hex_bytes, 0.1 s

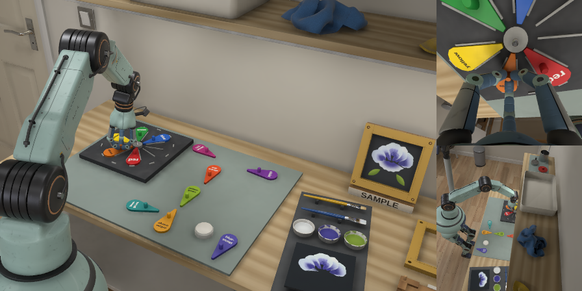R -328 860 1347, -16 99 0, 16 3 -99, 7, tips 0 -13 146, 9 5 145, -10 6 145. Base. Camera 912, 1 54 84, 100 -1 0

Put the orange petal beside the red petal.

7FF8007F8800800800FFF8007D981382781A8137D382081A800800800
